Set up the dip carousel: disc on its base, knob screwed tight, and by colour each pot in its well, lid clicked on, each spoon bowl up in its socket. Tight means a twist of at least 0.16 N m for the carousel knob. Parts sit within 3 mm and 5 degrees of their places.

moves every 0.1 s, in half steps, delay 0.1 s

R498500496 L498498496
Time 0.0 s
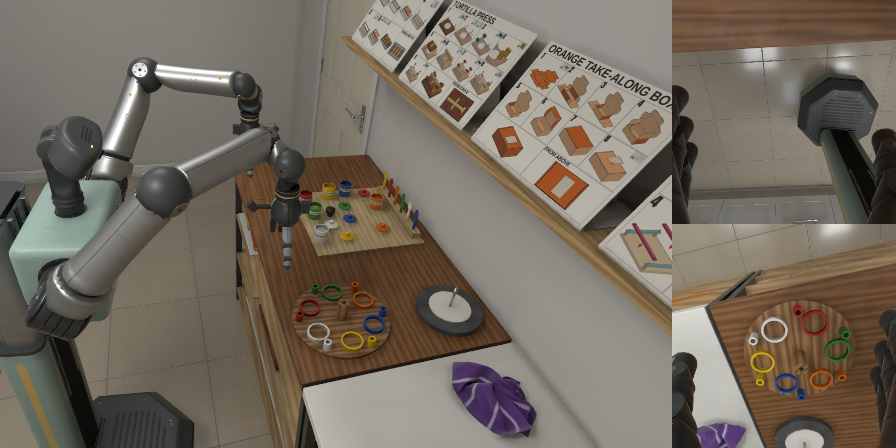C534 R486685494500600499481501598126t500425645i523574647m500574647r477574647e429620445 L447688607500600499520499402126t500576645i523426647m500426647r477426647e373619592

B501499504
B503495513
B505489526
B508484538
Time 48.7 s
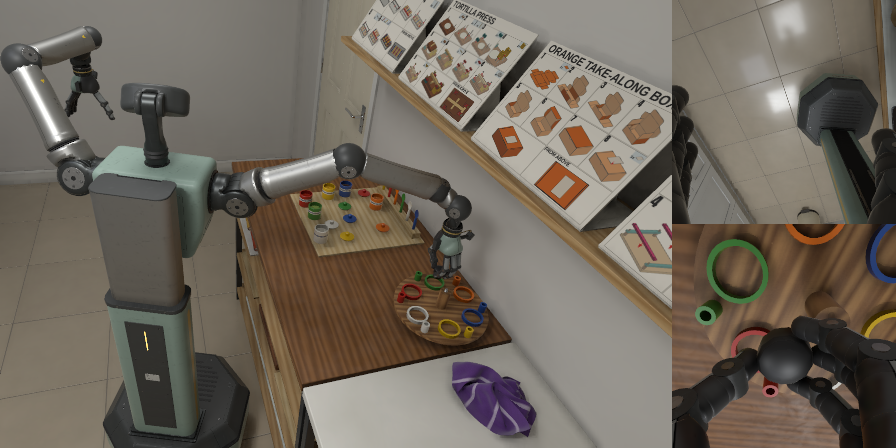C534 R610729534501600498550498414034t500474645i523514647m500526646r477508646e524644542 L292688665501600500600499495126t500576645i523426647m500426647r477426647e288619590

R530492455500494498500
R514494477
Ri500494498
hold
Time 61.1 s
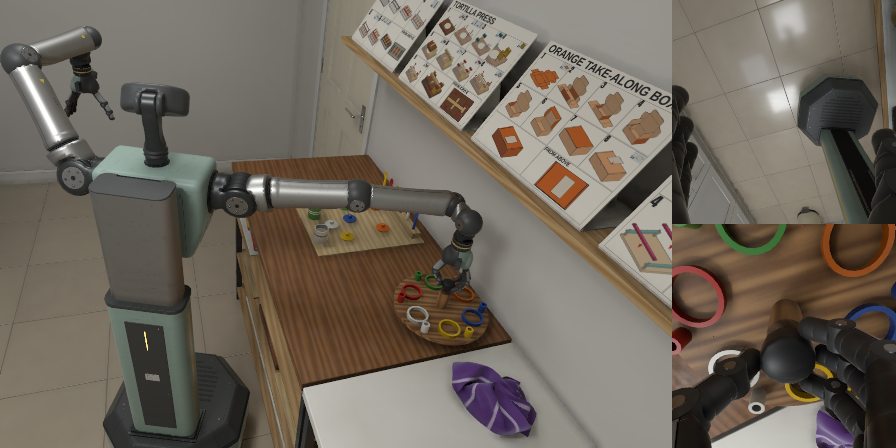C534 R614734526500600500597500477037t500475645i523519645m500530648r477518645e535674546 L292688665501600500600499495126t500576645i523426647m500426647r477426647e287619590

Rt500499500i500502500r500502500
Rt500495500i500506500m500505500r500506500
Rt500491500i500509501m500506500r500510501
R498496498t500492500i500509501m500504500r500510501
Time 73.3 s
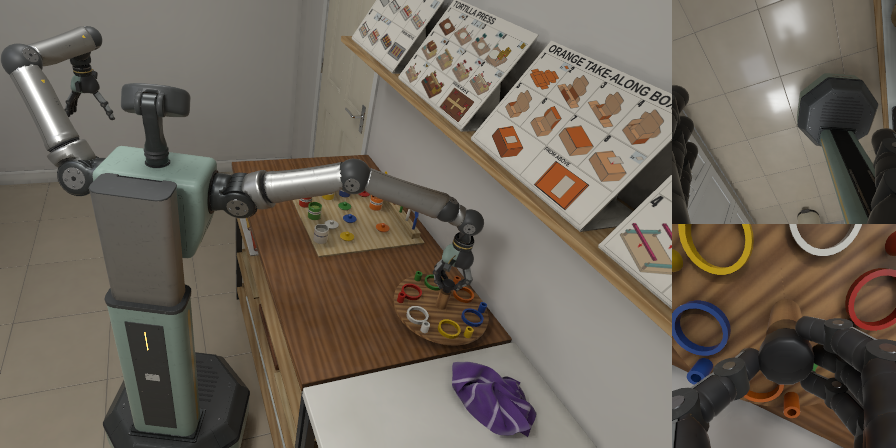C534 R616734526499600499422500562034t500475645i523517646m500527647r477519645e529655540 L292688665500600500600500495126t500576645i523426647m500426647r477426647e288619590

R494498497500608500500e506514503
R494498497500606500500
R494498497500606500500
R494498499500608500500
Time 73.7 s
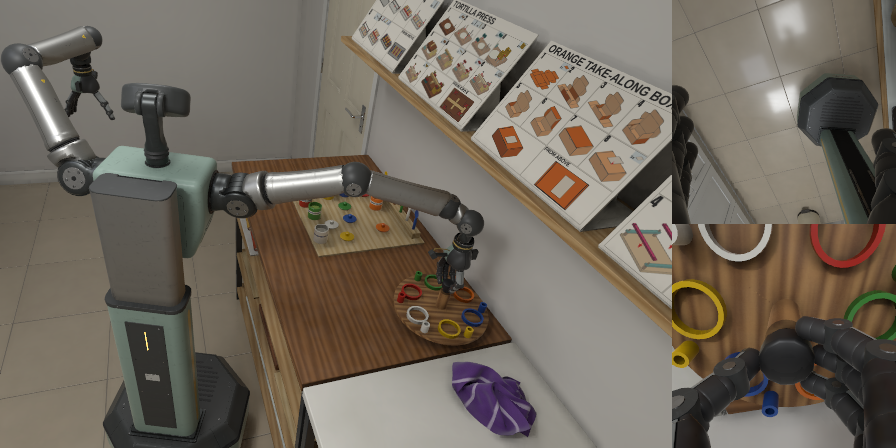C534 R615734526499600499492501600034t500476644i523517646m500527647r477519645e530658540 L292687665500600500600500495126t500576645i523426647m500426647r477426647e288619590

R494498499500608500500
R494498499500606500500
R494498501500606500500t500508498i500499500m500488498r500499500
R496498500500608500500
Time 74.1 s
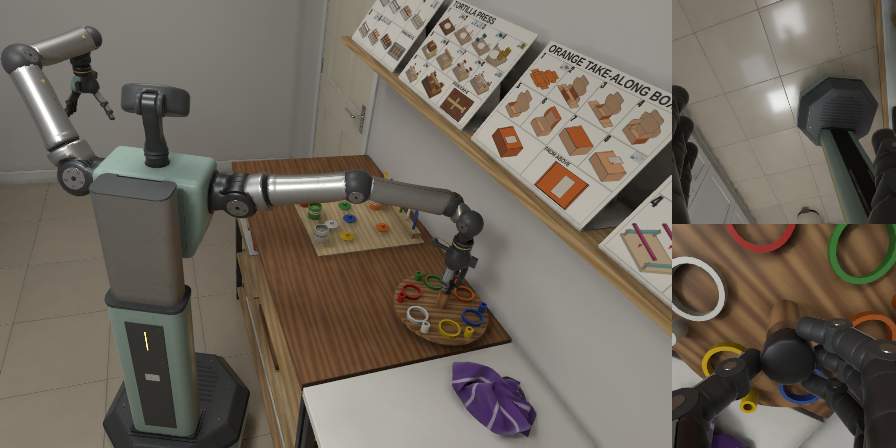C534 R615734526499600500567501574034t500476644i523517646m500528647r477519645e533665543 L292688665501600500600500495126t500576645i523426647m500426647r477426647e288619590

R496498500500608500500t500505499m500492499
R496500498500608500500t500502500i500499500m500498500r500501500
R496500498500596500500t500500499i500501500m500501500
R498500498500558500500r500502500
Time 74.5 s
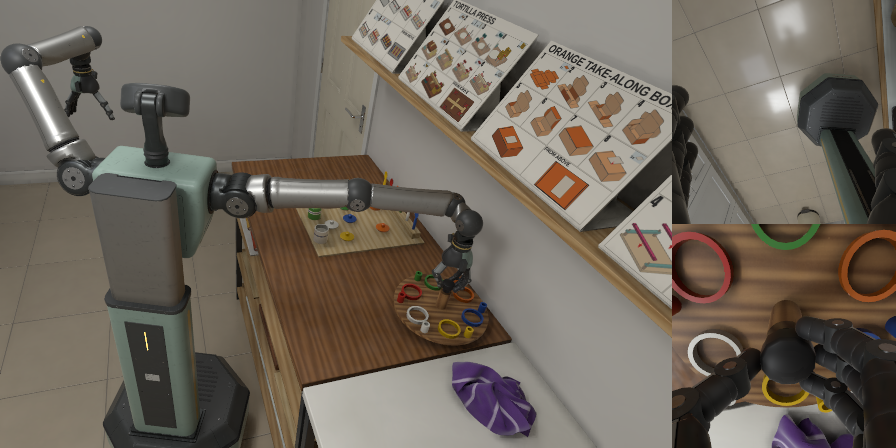C534 R615734526499600500600501501035t500476645i523517646m500528648r477518645e535674546 L292688665501600500600499495126t500576645i523426647m500426647r477426647e288619590

Rt500499500i500502500m500501500r500502500
Rt500499500i500502500r500502500
Rt500496500i500504500m500503499r500504500
Rt500492500i500510500m500506499r500509500
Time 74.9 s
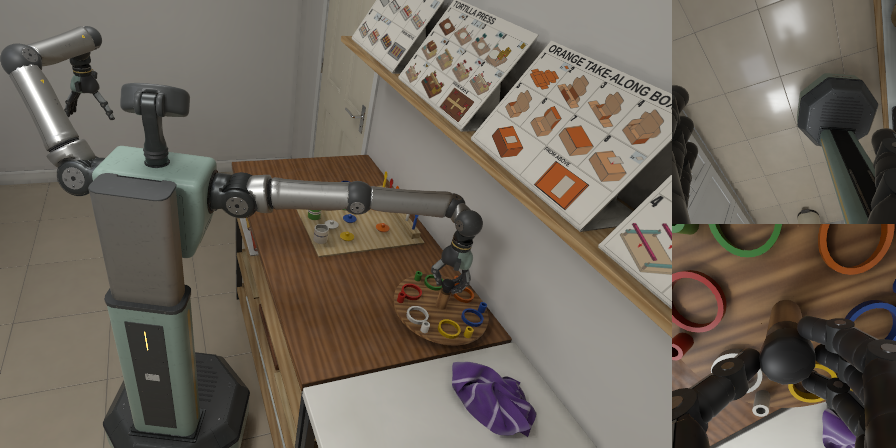C534 R615734526499600500597501476038t500474644i523519646m500530648r477520645e535676546 L292688665501600500600499495126t500576645i523426647m500426647r477426647e288619590

R498498498500482500500t500492500i500511500m500505499r500509501
R498496498500440500500t500495501m500502500r500507501
R498496496500406500500m500499500r500504501
R498496496500394500500m500497500
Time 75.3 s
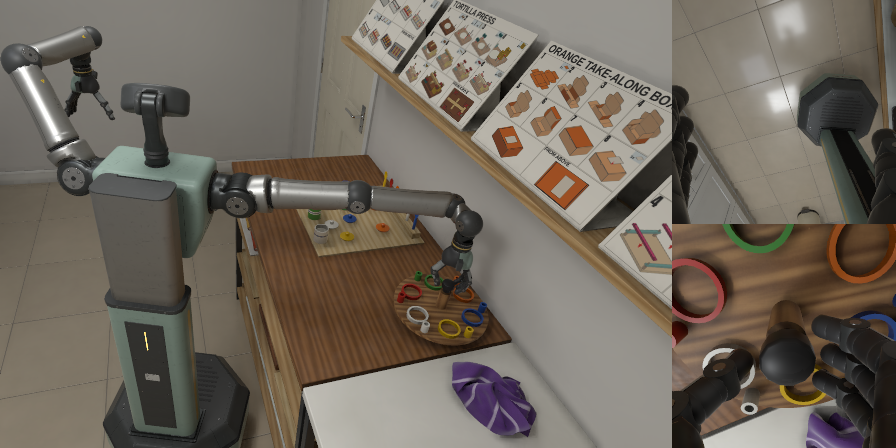C534 R615734526499600500600501497050t500467645i523529646m500535647r477529646e535675546 L292688665500600500600500495126t500576645i523426647m500426647r477426647e288619590

R498498496500392500500i500501501
R498496498500392500500r500501500
R498496498500392500500
R500496498500390500500
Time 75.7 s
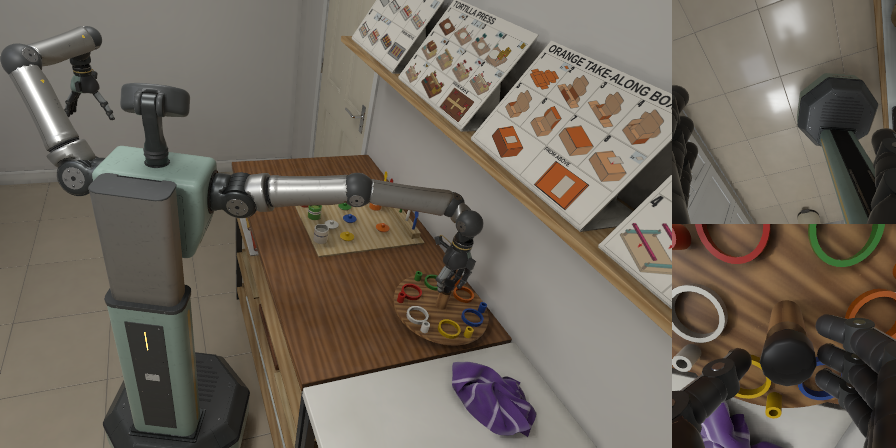C534 R615734526499600499571501570048t500466645i523531647m500532647r477531647e533667544 L292688665501600500600500495126t500576645i523426647m500426647r477426647e288619590

R500498498500392500500
R498498498502394500500
R498496498502392500500
R500496498500392498500
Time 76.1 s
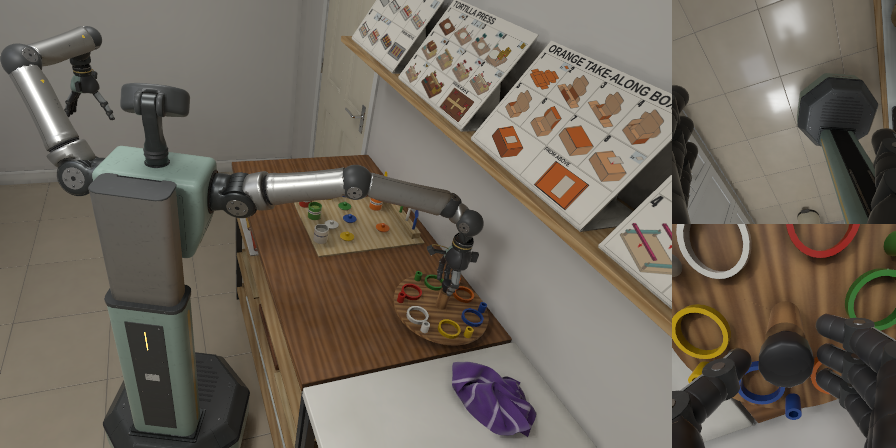C534 R615734526499600499497501600048t500466645i523531647m500532647r477531647e531659541 L292688665501600500600499495126t500576645i523426647m500426647r477426647e288619590

R500498500500392498500
R498498500500392500500
R498498498500392500500
R500498498502394500500
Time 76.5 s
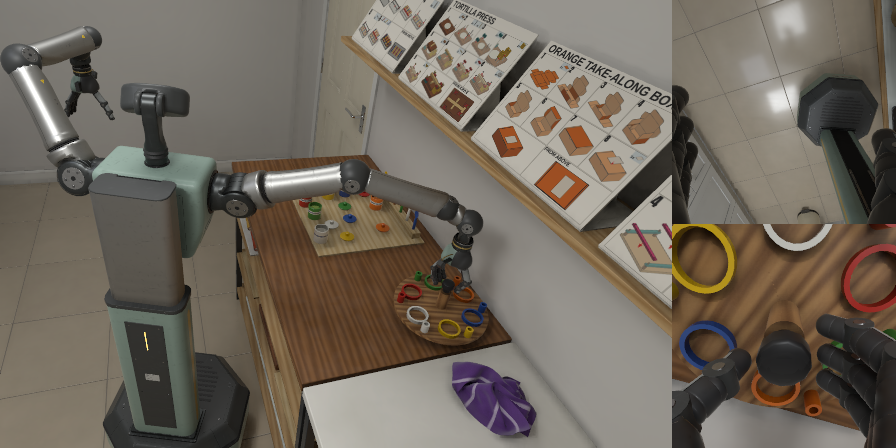C534 R615734526499600499424500565048t500466645i523531647m500532647r477531647e529655540 L292688665501600500600499495126t500576645i523426647m500426647r477426647e288619590

R498498500502392500500
R498498500500392500500
R498496498500394500500
R498496500502392500500
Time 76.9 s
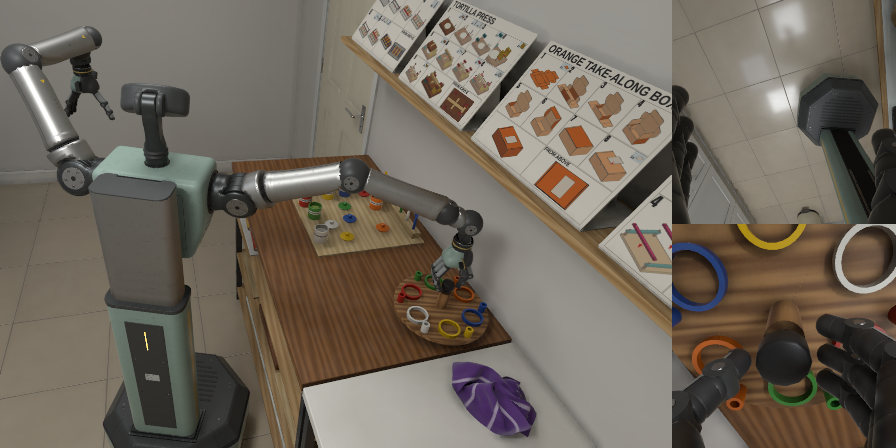C534 R615734526500600499401499489048t500466645i523531647m500532647r477531647e529654539 L292688665500600500600500495126t500576645i523426647m500426647r477426647e288619590

R496498500502390500500
R496500498500392500500
R496498498500394500500e507524489
R496498498502394500500
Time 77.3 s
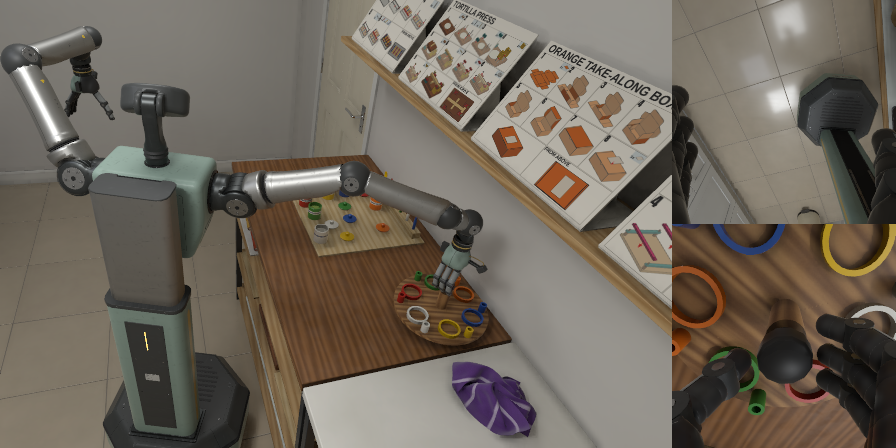C534 R615734526500600499442499419048t500466645i523531647m500532647r477531647e529656539 L292688665501600500600499495126t500576645i523426647m500426647r477426647e288619590

R496498498502392500500t500504500i500497500m500497500r500497500
R496498498502394500500t500506500i500494500m500495500r500495500
R496498496500410500500m500495500r500495500
R496498498500450500500t500506500i500494500m500495500r500495500
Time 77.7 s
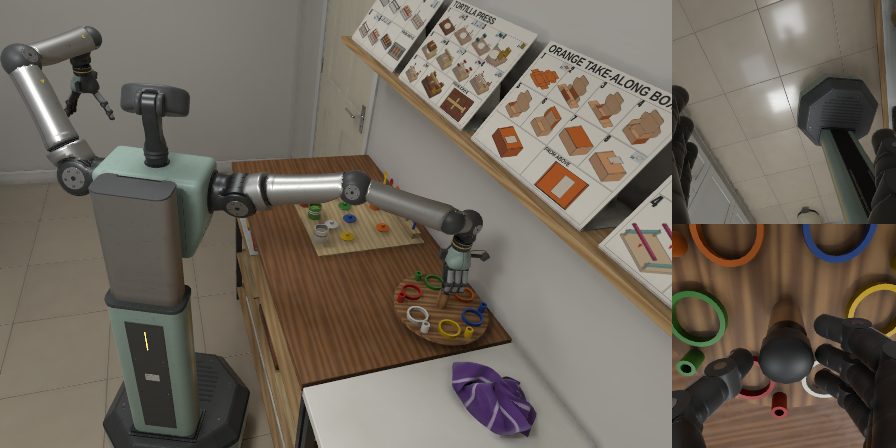C534 R615734526500600500519500402043t500469645i523529647m500530647r477529647e531662536 L292688665501600500600499495126t500576645i523426647m500426647r477426647e288619590

Rt500506500i500495500m500500499r500495500
Rt500502499i500499499m500499499r500499500
Rt500504498i500499499m500497499r500499499
Rt500507497i500497499m500493499r500498499
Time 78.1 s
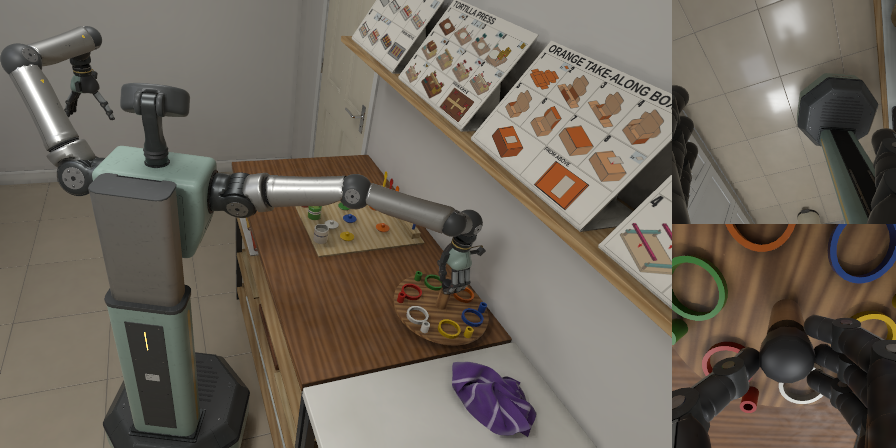C534 R615734526499600500540500408037t500474645i523523646m500529646r477524647e531664535 L292688665501600500600499495126t500576645i523426647m500426647r477426647e288619590

R498498498500504500500t500509497i500496499m500492499r500497499
R500498498500536500500
R500496498500576500500t500509498i500497500m500491499r500497500
R500496498500596500500i500498500
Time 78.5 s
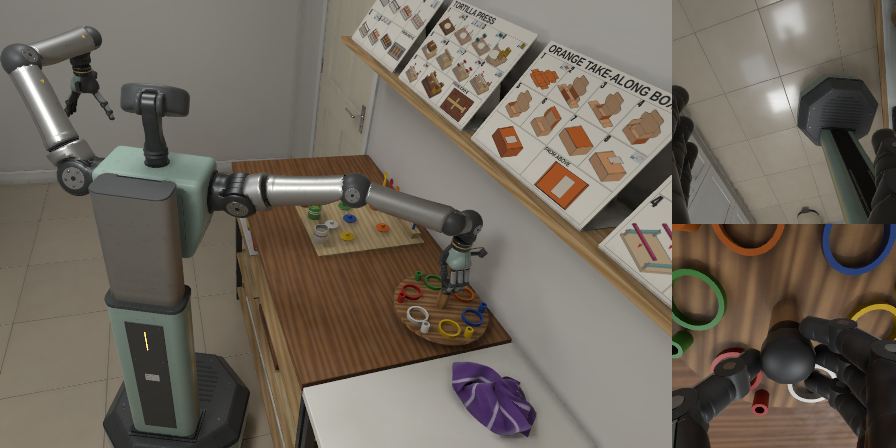C534 R615734527499600500522500402034t500476644i523520645m500528647r477522645e531663535 L292688665501600500600499495126t500576645i523426647m500426647r477426647e288619590

R500498496500602500500i500498500r500498500
R500498496500602498500t500509498i500497500m500490498r500498500
R500498496500602498500
R500498496500600500500t500510497i500498499
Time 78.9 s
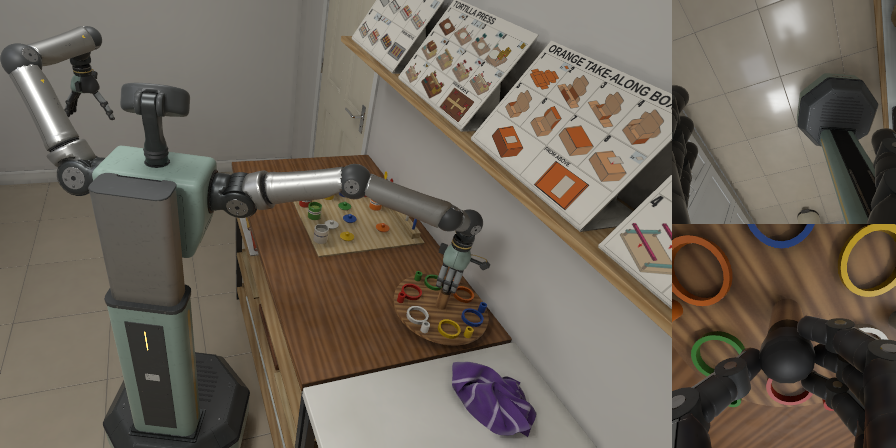C534 R615734527500600500447500415034t500476645i523518646m500528647r477519646e530658538 L292688665500600500600500495126t500576645i523426647m500426647r477426647e288619590

R499498494500602500500
R497498494500602500500t500508498i500500499m500492498r500501500
R497498494500600500500i500501500
R495498494500602500500
